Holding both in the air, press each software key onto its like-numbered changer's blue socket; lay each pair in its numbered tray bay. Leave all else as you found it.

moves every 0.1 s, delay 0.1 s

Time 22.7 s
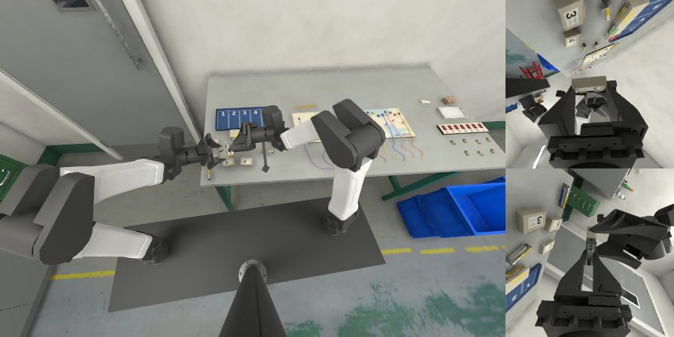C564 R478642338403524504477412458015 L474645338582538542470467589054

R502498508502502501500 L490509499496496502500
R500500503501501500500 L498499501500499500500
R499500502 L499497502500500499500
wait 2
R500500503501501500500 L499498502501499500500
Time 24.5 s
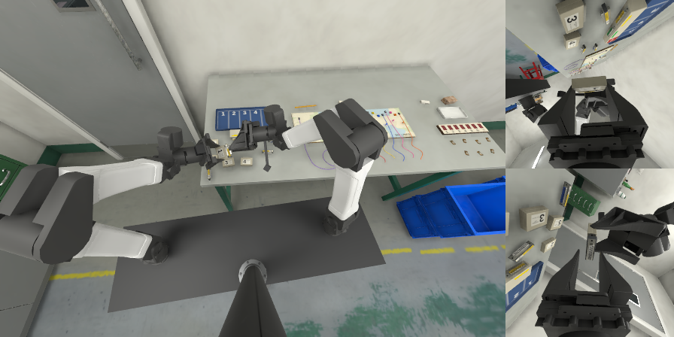C564 R480641339403524505476412458036 L472645338582539542470467590054

R512495502 L495510535494482498500
R508497500 L495512552491473498500
L495513564489466497500
R502499499 L497515567488464497500
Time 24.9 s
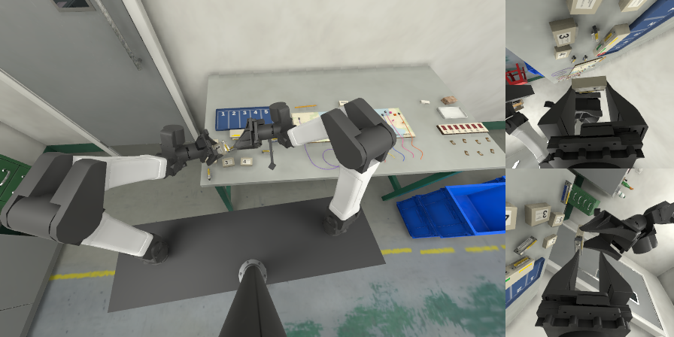C564 R485640340403524504476412458036 L469650347573543553452476585054

L497517565488464497500
L497518564488465497500
L496518562488465497500
L496517557488468497500
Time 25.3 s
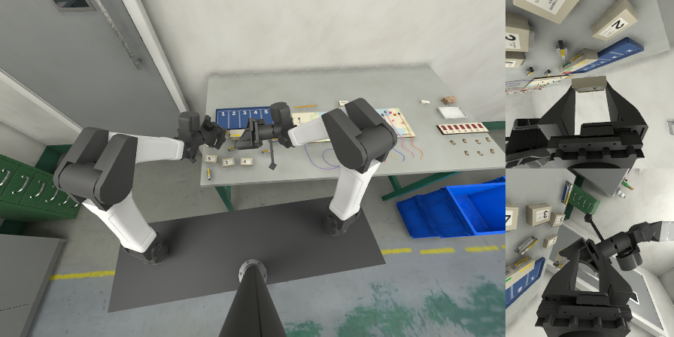C564 R485640340403524505476412458036 L468657369547551572420489560054

L496515551490472498500
L496514545491475498500
L496513543491476498500
L497511539492478498500
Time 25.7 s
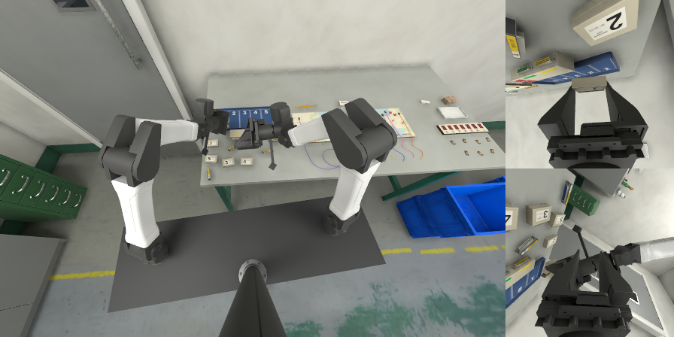C564 R485640340403524505476412458036 L466662385524560576405496532054

L499509535493480499500
L498508531494482499500
L497507527495484499500
L498505520496488499500
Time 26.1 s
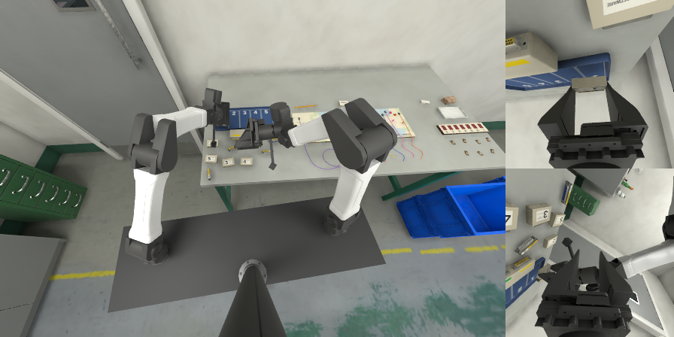C564 R485640340403524505476412458036 L465667399503568573400500505054

L500503512498493499500
L501501507
hold
L500498504501499500500
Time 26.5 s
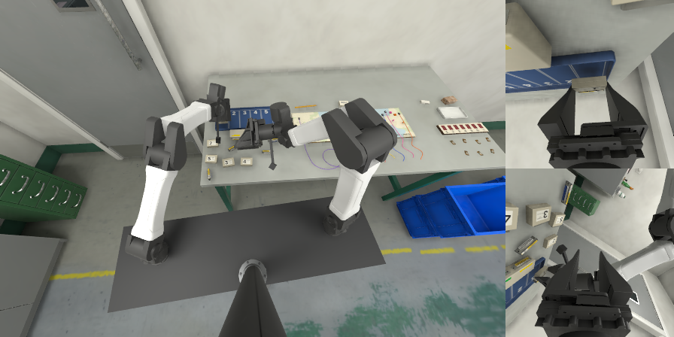C564 R485640340403524505476412458036 L464669403497572570400501494054

hold
hold
hold
L499501504
L498504506501499501500
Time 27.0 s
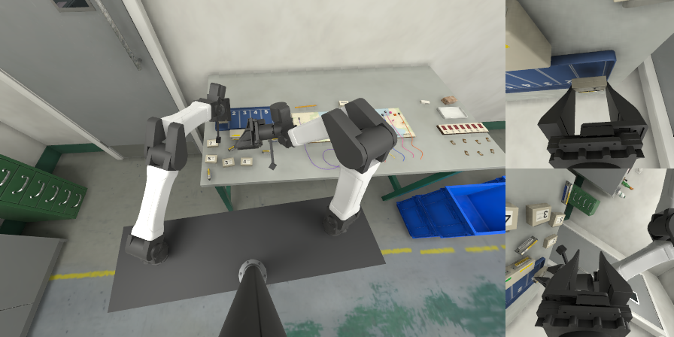C564 R485640340403524505476412458036 L464669404496572570400501494054

L497506508
L496507510502499501500
L497507510
L498508509502499500505
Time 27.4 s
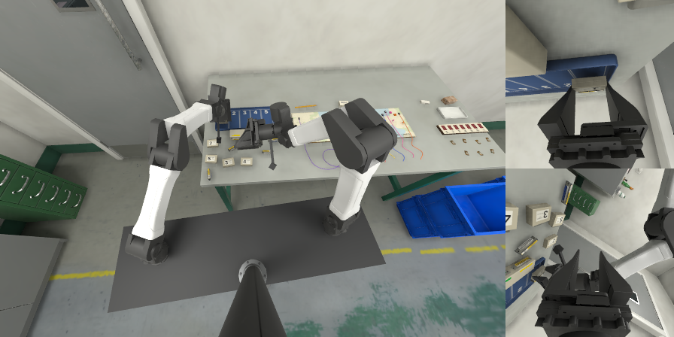C564 R485640340403524505476412458036 L463672406495571570400500493054

L499506509
L499504508
L499501506
L498501504
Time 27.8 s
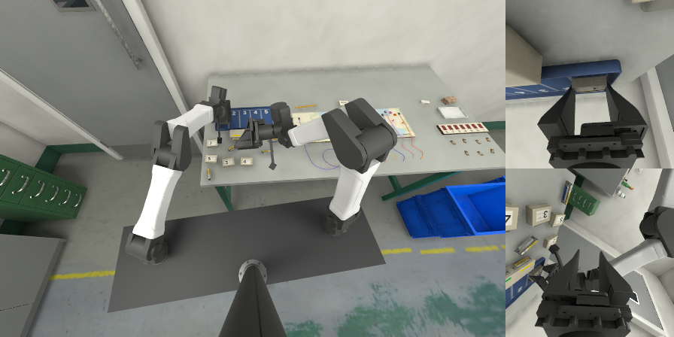C564 R485640340403524505476412458036 L463674407495571570400500493054

hold
hold
L500500500500500500500
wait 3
L499501500500500500510
L499501500500500500503
hold
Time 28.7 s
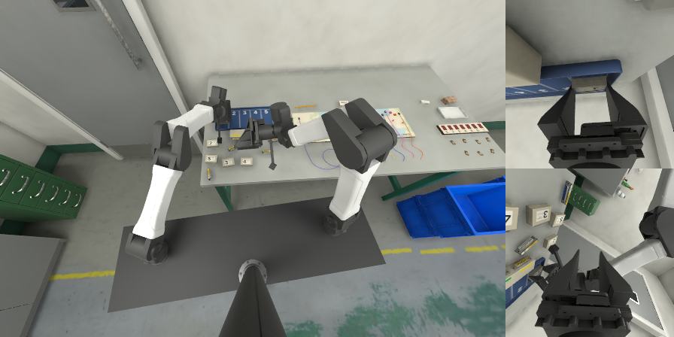C564 R485640340403524505476412458036 L464674408496571570400500493064

R498500498501498499500 L499498499
R495503497502497498500 L498493498
R494504498503497498500 L500486494
R493504498504496497500 L503478490
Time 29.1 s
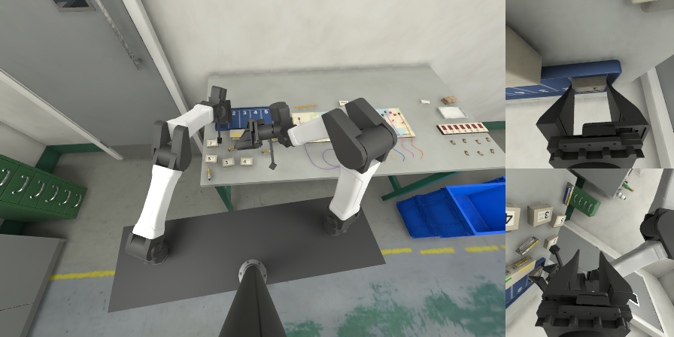C564 R484640339403526503475413457036 L464674407496571570400500493057

R493505498504496497500 L500471489501500497500
R493507498504496496509 L498466488501501493496
R487514495509491492500 L500462487501505485500
R477522491517484486525 L500459487501509477491
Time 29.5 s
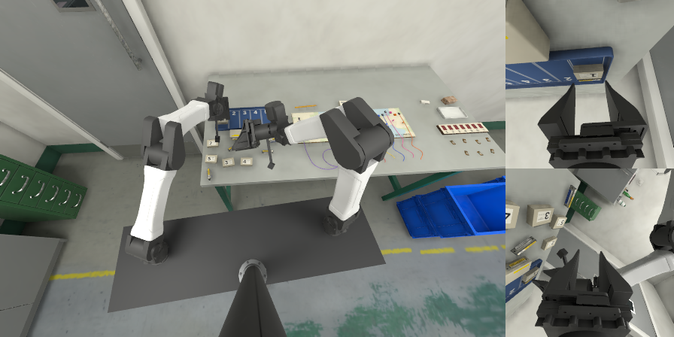C564 R482642339404529500475417451044 L463665403499571570400505494053

R469528488524477482500 L498456488501511471500
R466530486527474479514 L496455488500512468491
R466532486528473478500 L495454488500513466500
R466532486529472478500 L495453487500514466500
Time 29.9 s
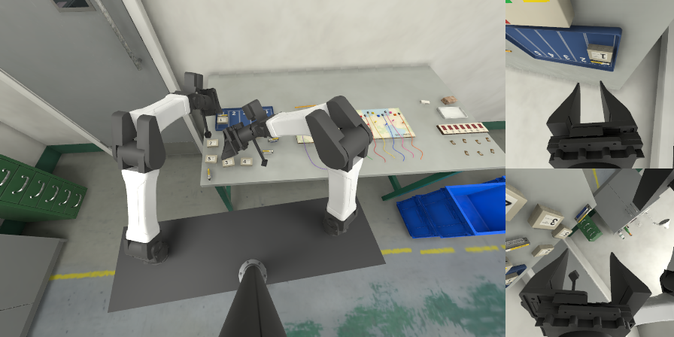C564 R472651335415551487475439425075 L462651399532566568408538507036

R466532485529472478500 L496453487500514466500
R466532485530472478500 L496453488500513467500
R467531485529473478500 L496457488500512468500
R468530487528474478500 L495461488499512469500
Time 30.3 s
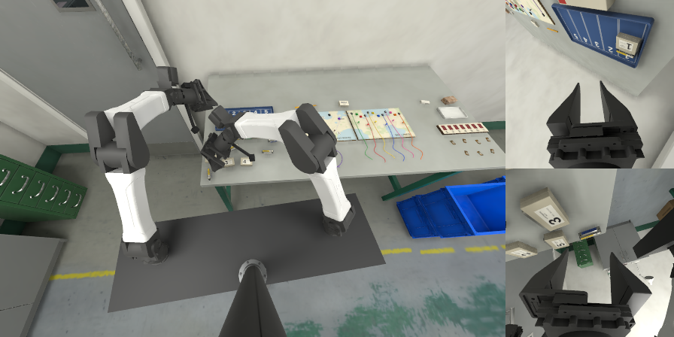C564 R460661331436575485492474404075 L461637395565547560432570519036

R473525489523478482500 L495467489499510474500
R480519491518483486500 L495473492500508480500
R489512493510490491500 L496485495499505488500
R494507496505495496500 L498493497
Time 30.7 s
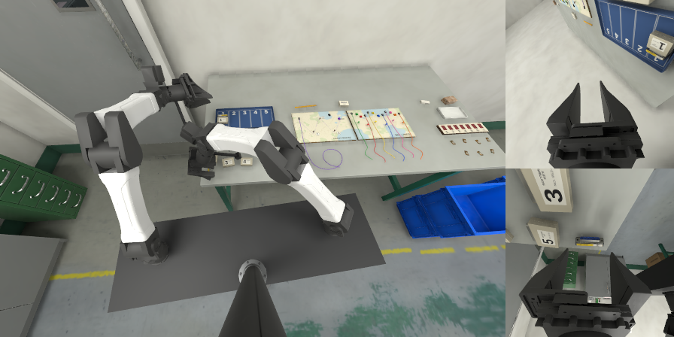C564 R451669328456589493514500401075 L460625392582526551457587525036

hold
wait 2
R500503501501500499500
hold
hold
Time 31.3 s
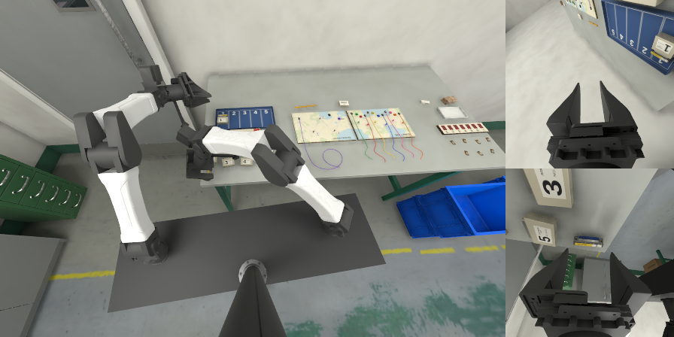C564 R450669326457590494516502401075 L460624392583524550460588524036

hold
R501508501500501499500
R501513502
R500517501501501499500
R501519500
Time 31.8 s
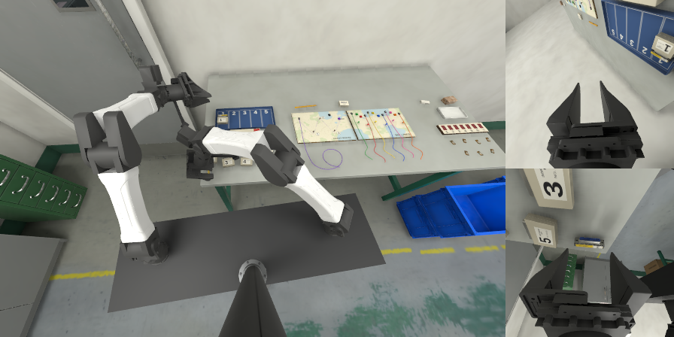C564 R450671327457590495515502401075 L460624392583524550460588524036

R502518502
R502515501500501499500
R501511499
R502507500500501499460
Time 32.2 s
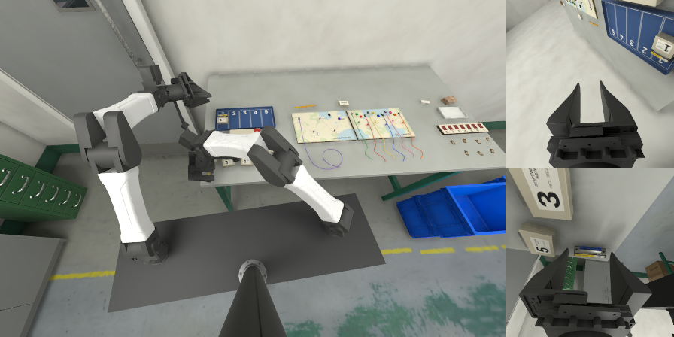C564 R450676327458591496515503401075 L460624392583524550460588524036

R502505500500501499460
R502505500500501499460
R501504501500500499490
R501503501500500499490 L500502499
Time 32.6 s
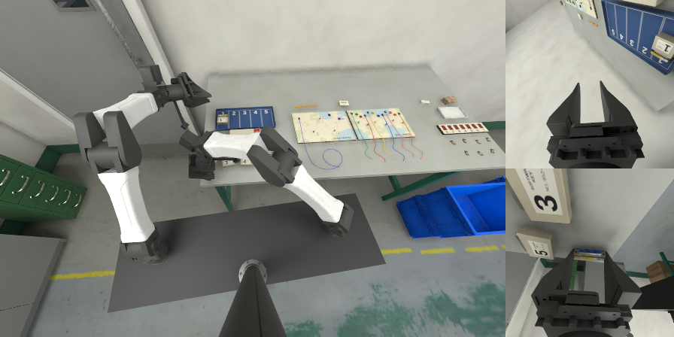C564 R450676327458591496514502401054 L460624392583524550460588524036

R499494500501500500490 L505500495501501499500
R500484503501500501500 L510500488501503499500
R510473508503501503500 L516502477501504500500
R522465512505502506500 L523504467501506500500
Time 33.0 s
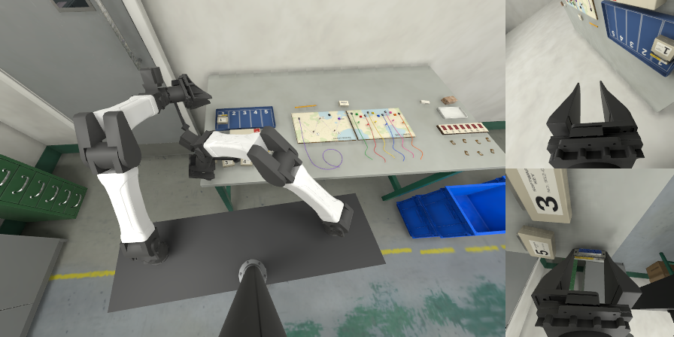C564 R451675328458591496514502401054 L461625390584524549460588525036

R540461516508504511500 L529508455502507500500
R554462520510505514500 L533512447502508500500
R565466520511506515500 L536515441501509500500
R571469518511506515500 L538518437501509500500
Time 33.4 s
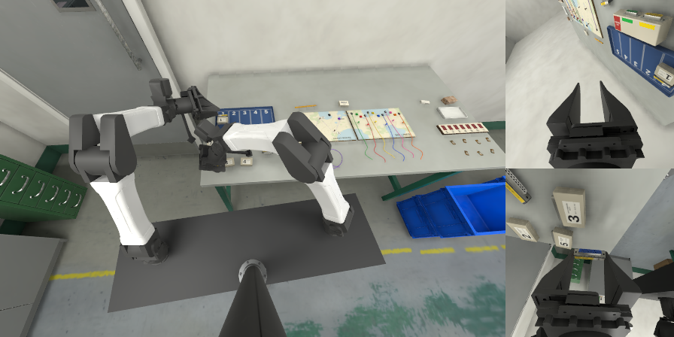C564 R462664332449586505510511401054 L470629377587523543462588528036

R576470517512506515500 L537518437501509500500
R577469517512506515500 L535518439501508500500
R566470516511505514500 L531515446501507500500
R549473512509504512500 L527512455501506499500
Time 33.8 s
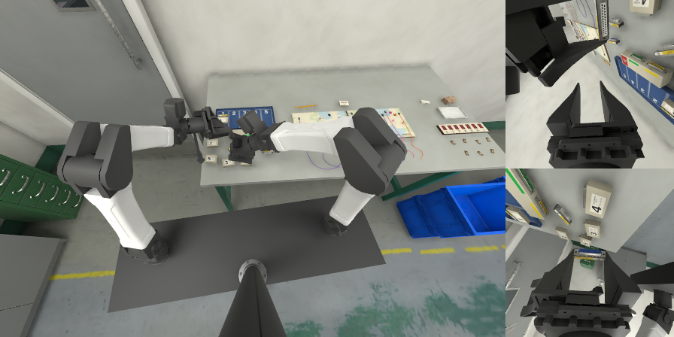C564 R490651341435572524497528404054 L483636353591523533466588533036

R520478506506503508500 L520508467500505499500
R495483500 L514505477500503500500
R483489497 L508502487
R483490499
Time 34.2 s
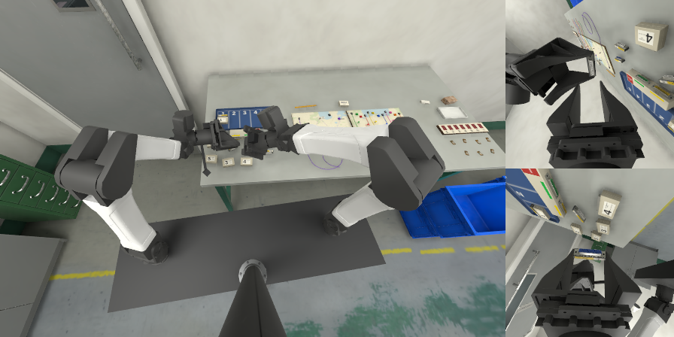C564 R497645342430565530491534406054 L490639343593523528468588535036

R487491501
hold
hold
hold
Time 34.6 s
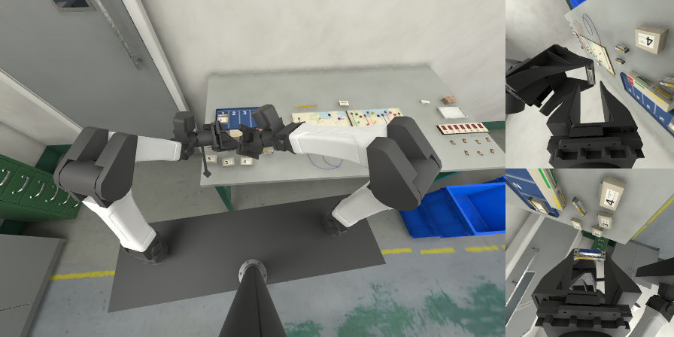C564 R493642342429564530491534406054 L490639342593523528468588535036

R498500501 L501498499
hold
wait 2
R498498501 L504501501
L507503502500499500497
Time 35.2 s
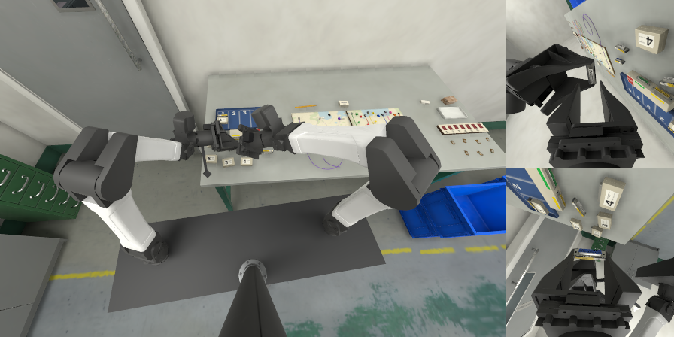C564 R493643342430564530491534406054 L490639342593523528468588535036

L510505503499499501500
L512507503499498501500
L513506503
L513505503
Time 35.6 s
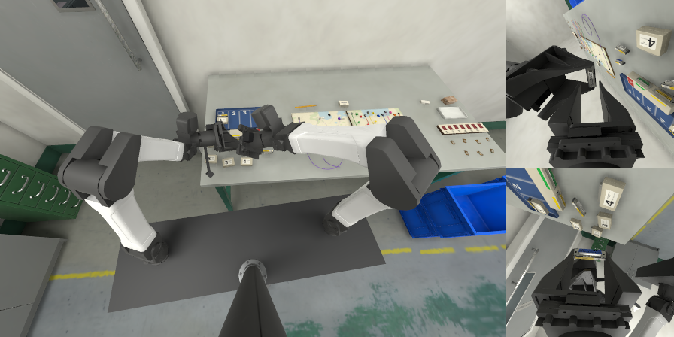C564 R493643342430564530491534406054 L493641342593524529467588534033

L512504503
L510503502500500500500
hold
hold
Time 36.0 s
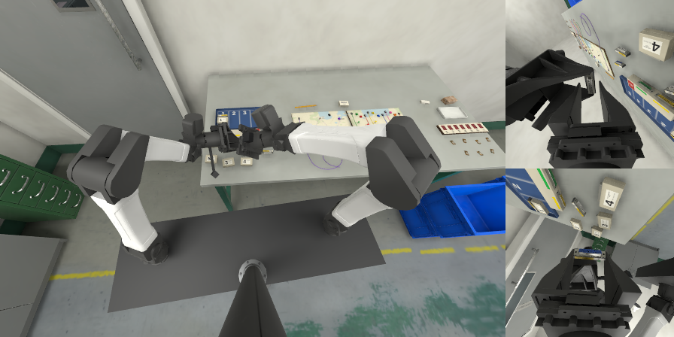C564 R493643342430564530491534406054 L497642343592524529466588533033

L502501502
L502501502500500500467
hold
hold
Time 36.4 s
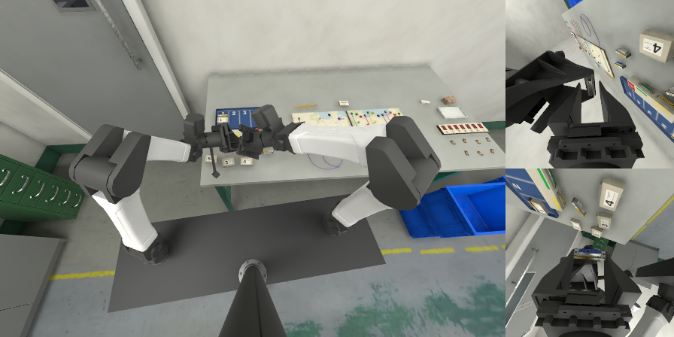C564 R493643342430564530491534406054 L497642343593524529466588533028

hold
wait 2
R498498501500501500521
hold
hold
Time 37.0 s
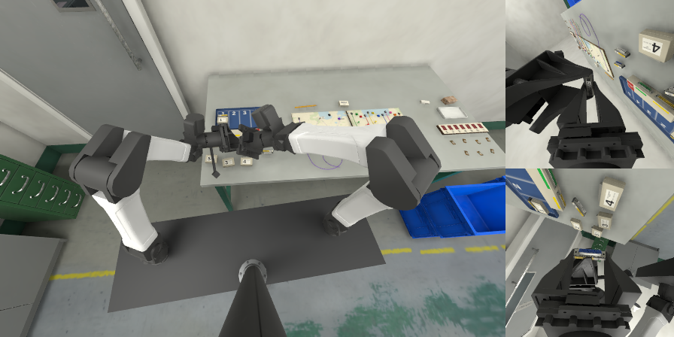C564 R493643342430564530491534406061 L497643343592525530466588533015

hold
R502498500
R507496499500500500500
R511492497500501501500 L496499503500499499500
R515489495499504501500 L487499507501496499500
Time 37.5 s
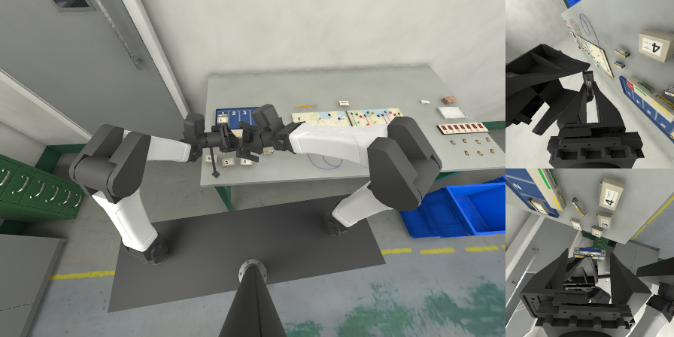C564 R494642342430564531490534406075 L497643343592525530466588533015

R510495495498511502500 L474499513501493500500
R497508495495520503500 L458500520501489500500
R485520498492529505500 L444498527501486500500
R474525501491535508500 L435496532501483500500
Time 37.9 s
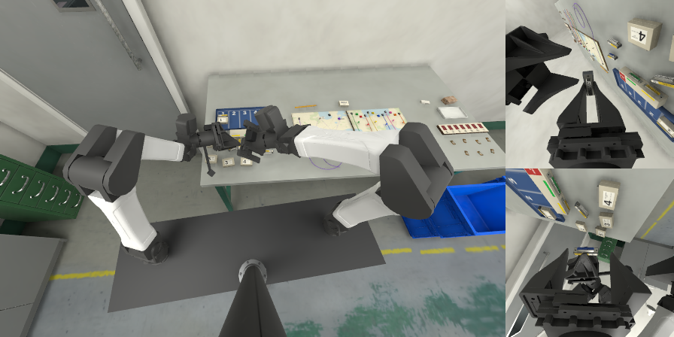C564 R496641341433564539475530408075 L487643348589525538463588530015

R469528503491538509500 L432496533501482500500
R469532504491540509500 L434499532500482499500
R468533503491541508500 L444499528500485499500
R468536502490542508500 L458499522500489500500
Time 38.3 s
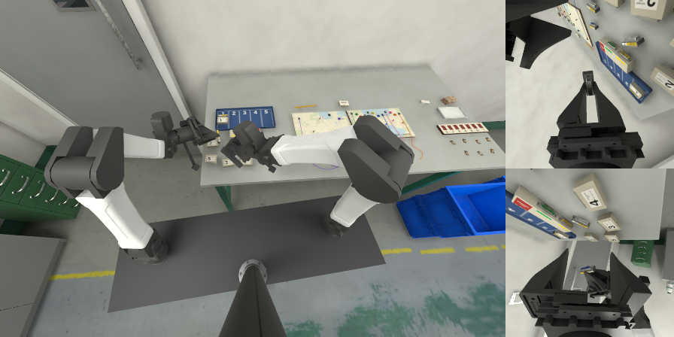C564 R486651342450564559434516427075 L465643359579525556457588521015

R468536502490542508500 L472499515500493500500
R471536501491540507500 L485499508500496500500
R477531501493534505500
R484524500495525504500 L498501502
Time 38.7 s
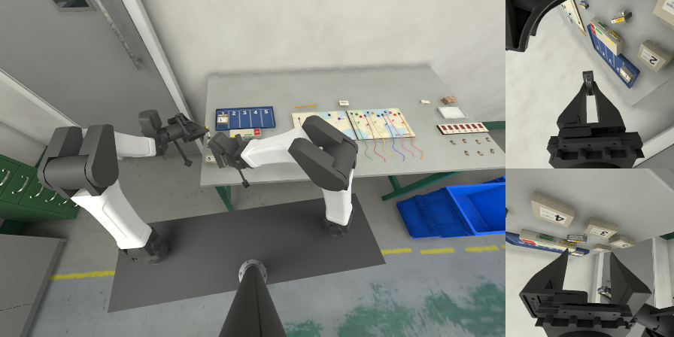C564 R475663343476568570406502465075 L456643364574525562456588518015

R490516500497516502500
R495509500498508501500
R497504500
hold
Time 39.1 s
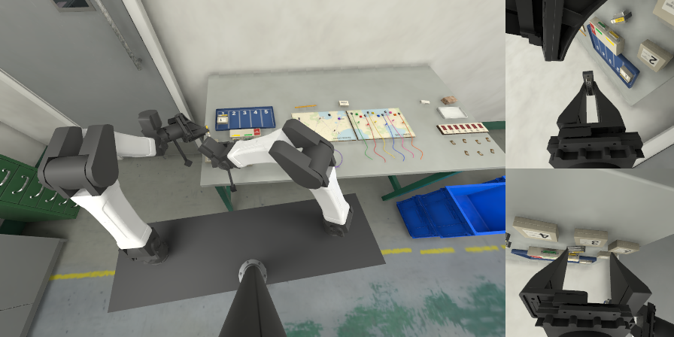C564 R472668343487570570401498483075 L456643364574525562456588518015

hold
L499501502
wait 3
R500506500
R501512499499500499500
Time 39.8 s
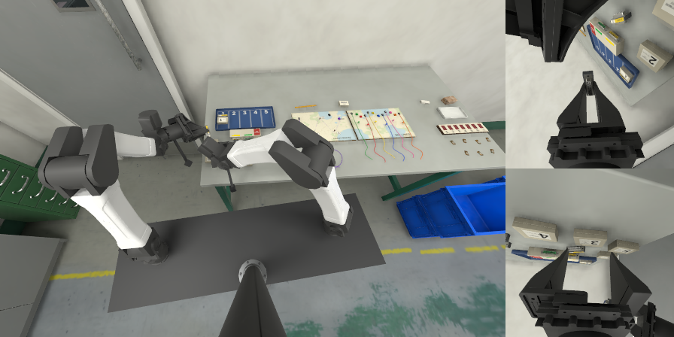C564 R472668343487570570401498483075 L456643364574525562456588517015

R501517498499500499500
R502519497499500499500
R503519498
R502516498
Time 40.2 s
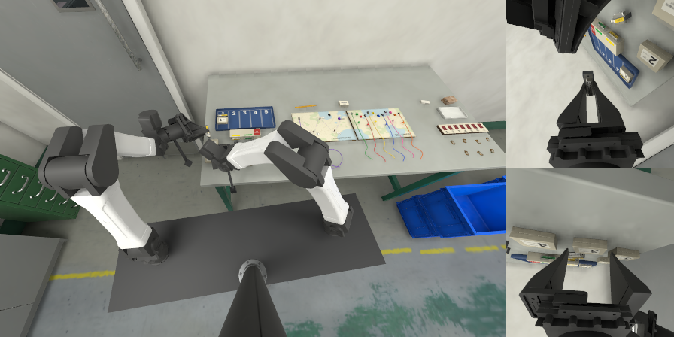C564 R473673343487571570401499484075 L456643364574525562456588517015

hold
R501506500499500500460
R501504500499500500460
R500504499499500500460
